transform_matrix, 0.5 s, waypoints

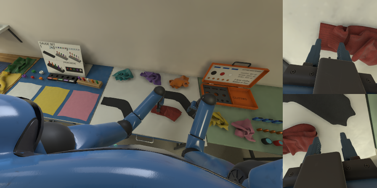R 465 -309 901, 9 0 -100, -26 -97 -2, 49. L 487 -41 848, 0 -1 -100, -5 -100 1, 41. Base. Head 10 58. Camera 98 12 1644, 52 9 -85, 17 -98 0
right matrix: 0.962 -0.259 0.088 0.465 -0.261 -0.965 0.002 -0.309 0.084 -0.025 -0.996 0.901; gripper: 0.049
left matrix: 0.999 -0.052 -0.004 0.487 -0.052 -0.999 -0.010 -0.041 -0.004 0.011 -1.000 0.848; gripper: 0.041
base: 0.000 0.000 0.000
head: 0.174 1.013

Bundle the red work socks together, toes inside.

right matrix: 0.962 -0.260 0.088 0.465 -0.261 -0.965 0.002 -0.309 0.084 -0.025 -0.996 0.901
left matrix: 0.999 -0.053 -0.004 0.488 -0.053 -0.996 -0.068 -0.042 -0.001 0.068 -0.998 0.821
head: 0.176 1.013
